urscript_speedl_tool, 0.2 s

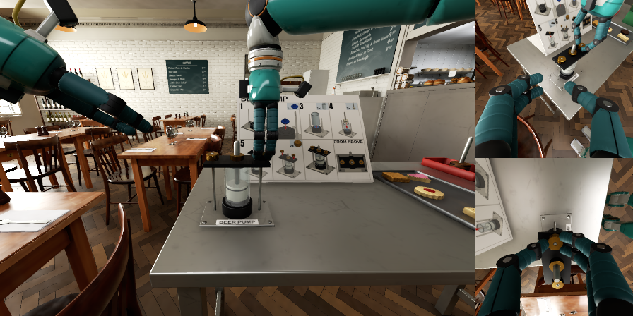R 49 91 343, 0 100 0, 0 0 -100, 15, tips 0 -16 145, 12 16 146, -12 16 146. L -155 27 263, 55 60 58, 73 -1 -68, 33, tips 0 26 145, 12 -25 146, -12 -24 146. Base. Head 0 17. Camera 1084, 0 30 95, 100 0 0

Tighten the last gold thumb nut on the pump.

speedl(in_tool([0.004, 0.003, 0.004, 0.00, 0.00, 2.21]), a=5) # right
rq_move(254) # right
set_thumb([0.000, -0.013, 0.007]) # right
set_index([0.000, 0.000, 0.000]) # right
set_middle([0.000, 0.000, 0.000]) # right
speedl(in_tool([0.000, 0.000, 0.000, 0.00, 0.00, 0.00]), a=5) # left
rq_move(187) # left
set_thumb([0.000, 0.000, 0.000]) # left
set_index([0.000, 0.000, 0.000]) # left
set_middle([0.000, 0.000, 0.000]) # left
set_base([0.000, 0.000, 0.00])
set_head([0.00, 0.00])
